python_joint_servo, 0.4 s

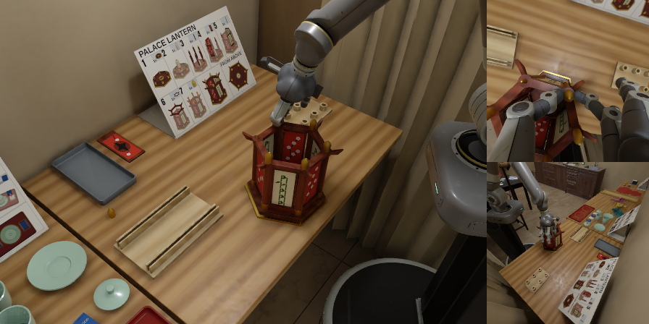R joints -3 17 -21 127 0 26 81, 521 -158 221, 24 -14 -96, -35 -94 5, 17, tips 0 -19 175, 30 95 176, 0 21 178, -30 95 176. Torso joints 806. Base. Camera 488 805 969, 10 -71 -69, -99 -15 2
arm.servo_j([-0.044, 0.288, -0.370, 2.215, -0.009, 0.446, 1.416])
arm.gripper.move(0.017)
arm.move_thumb(0.000, -0.019, 0.175)
arm.move_index(0.030, 0.095, 0.176)
arm.move_middle(0.000, 0.021, 0.178)
arm.move_ring(-0.030, 0.095, 0.176)
torso.move(0.806)
base.move(0.000, 0.000, 0.000)

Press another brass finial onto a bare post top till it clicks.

arm.servo_j([-0.042, 0.291, -0.368, 2.215, -0.006, 0.444, 1.414])
arm.gripper.move(0.029)
arm.move_thumb(0.000, -0.028, 0.175)
arm.move_index(0.030, 0.113, 0.166)
arm.move_middle(0.000, 0.025, 0.178)
arm.move_ring(-0.030, 0.112, 0.167)
